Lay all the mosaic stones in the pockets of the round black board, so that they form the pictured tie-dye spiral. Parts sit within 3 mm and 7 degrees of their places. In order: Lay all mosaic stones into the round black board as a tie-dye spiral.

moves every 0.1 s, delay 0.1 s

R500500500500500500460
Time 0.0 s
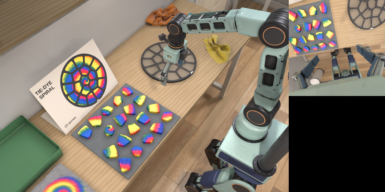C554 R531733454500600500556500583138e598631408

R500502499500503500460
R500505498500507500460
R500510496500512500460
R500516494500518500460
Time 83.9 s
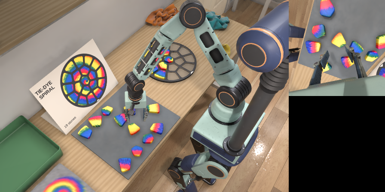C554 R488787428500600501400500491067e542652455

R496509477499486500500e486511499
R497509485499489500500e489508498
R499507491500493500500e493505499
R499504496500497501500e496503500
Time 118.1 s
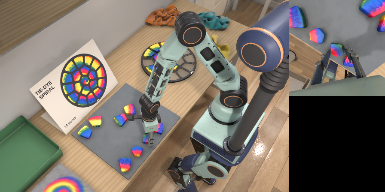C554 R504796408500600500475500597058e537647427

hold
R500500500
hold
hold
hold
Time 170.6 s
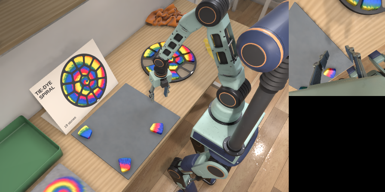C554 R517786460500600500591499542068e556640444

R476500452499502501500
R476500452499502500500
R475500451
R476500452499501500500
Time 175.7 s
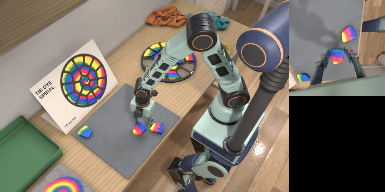C554 R498786422500600499588500453058e544642416

R530500547501523500500
R530499547500523500500
R531499546500523499500
R531500546501523499500
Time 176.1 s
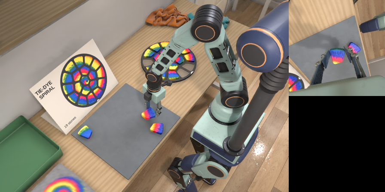C554 R509786440499600499570500429058e549639424

R530500545501523500500
R531500546501523500500e509499522
R531500546501523499500
R532500546500523499500
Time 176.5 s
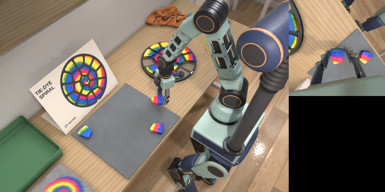C554 R525786463499600500537500407058e553638433

R532500546500523499500
R531500546501523500500
R531500546501523500500
R532500546501523499500
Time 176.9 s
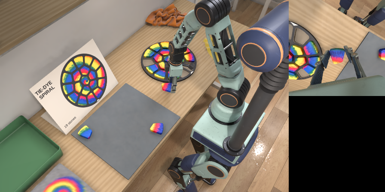C554 R537786480499600499507499400058e556639443

R531500546501523499500
R529501543501523499500
R526502540501523500500
R522504534501522500500
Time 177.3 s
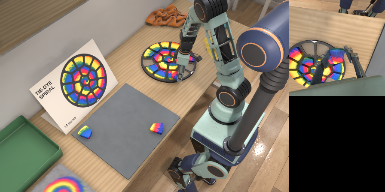C554 R550786500500600499472499404058e557643453

R518506527501520500500
R513507520501516500500
R509507514500513500500
R505505509500508500500
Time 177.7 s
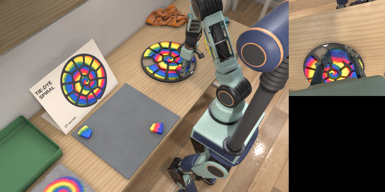C554 R558789513499600500443499418058e556648461

R503503504501504499500
hold
R500500500
hold
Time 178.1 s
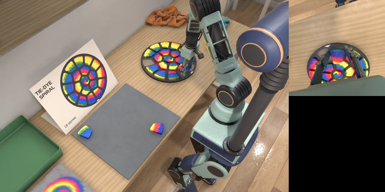C554 R559790515500600500438500421058e554650463

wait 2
R499506499
R499512499
R500512499
R500509500
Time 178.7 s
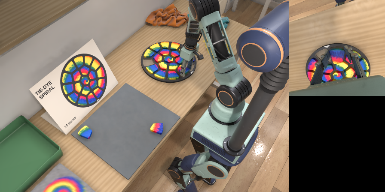C554 R559793514500600500438500421058e554651465

R500507500
R500505500
R500503500
R500502500
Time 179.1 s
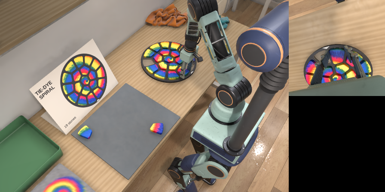C554 R559796514500600500438500421058e553653467

hold
R500501500500500500507
hold
hold
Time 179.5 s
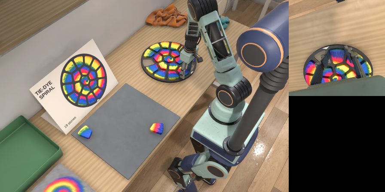C554 R559797514500600500438500421060e553653467

hold
hold
hold
R500493500
R499487500
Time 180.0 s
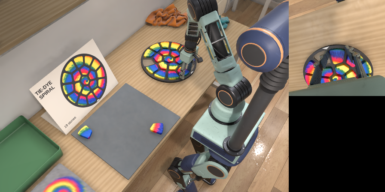C554 R559797514500600500438500421065e553653468

R498484499500498501500
R495484496500496500509
R488486491500492500500
R480489485500488500500e501490485
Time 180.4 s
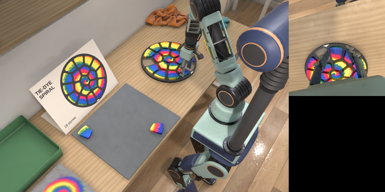C554 R557790513500600500442500418071e554650463

R472492479499485500500e498491482
R465494475499484500500e494493480
R459497470500483500500
R457499468500483500500
